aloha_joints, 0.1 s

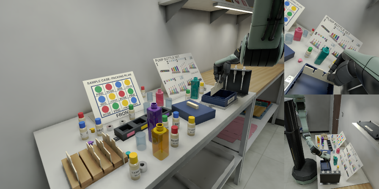R joints 51 25 74 39 -81 -64, 562 -364 128, 9 5 -99, 96 25 10, 0, tips 19 48 148, 22 65 150, 8 55 76, -14 52 67. Torso joints 786. Base. Camera -136 324 378, 91 -26 -33, -30 -95 -7
[0.885, 0.436, 1.291, 0.686, -1.421, -1.126, 0.00, 0.019, 0.048, 0.148, 0.022, 0.065, 0.150, 0.008, 0.055, 0.076, -0.014, 0.052, 0.067, 0.786, 0.000, 0.000, 0.000]

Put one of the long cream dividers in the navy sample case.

[0.890, 0.444, 1.265, 0.700, -1.418, -1.120, 0.00, 0.021, 0.057, 0.145, 0.023, 0.056, 0.147, 0.008, 0.054, 0.076, -0.014, 0.051, 0.068, 0.786, 0.000, 0.000, 0.000]
